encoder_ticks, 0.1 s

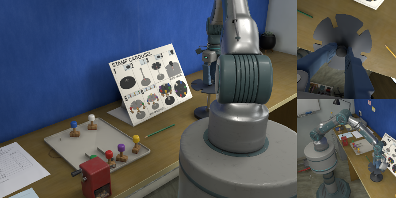R joints 40 52 83 0 46 129, 518 -411 172, -1 1 -100, 18 -98 -1, 28. Torso joints 260. Base. Camera -465 636 755, 74 -52 -43, -58 -81 -1
2505,2634,2993,2047,2569,3520,28,260,0,0,2048

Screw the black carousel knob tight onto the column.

2504,2636,2990,2048,2571,3532,1,260,0,0,2048
